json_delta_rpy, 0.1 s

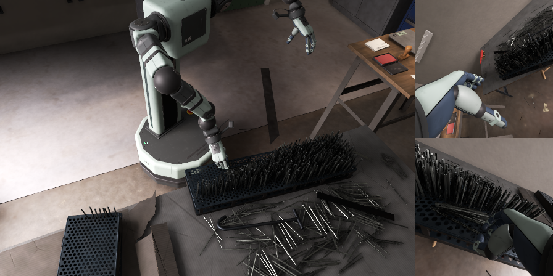R 537 -213 63, 29 31 -91, 71 -70 -1, 4, tips 15 27 90, 15 51 91, 5 37 62, -8 34 56. L 504 221 409, 0 0 -100, -100 0 0, 81, tips 13 10 103, 18 -89 104, 3 -89 105, -11 -90 102. Base. Camera 987 -880 1161, -42 49 -76, 73 68 4

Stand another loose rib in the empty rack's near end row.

{"right": {"position": {"x": 0.9, "y": 0.7, "z": -2.2}}}
